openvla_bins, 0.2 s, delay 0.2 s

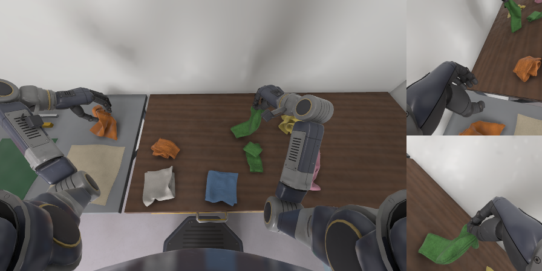R 209 -114 646, -11 25 96, -31 -93 21, 0, tips 18 44 124, 22 51 126, 8 52 126, -13 47 121, -28 49 109. L -371 -79 606, 19 39 90, -75 65 -12, 40, tips 15 -19 125, 21 -74 126, 4 -75 125, -12 -75 122, -28 -77 109. Base. Head 0 57. Camera 1471, 0 -54 -84

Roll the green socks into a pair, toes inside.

136 127 137 127 129 129 0 128 128 128 128 128 128 128 128 128 128 128 128 128 128 128 128 128 128 128 128 128 104 128 128 128 128 128 128 128 128 128 128 128 128 128 128 128 128 128 128 128 128
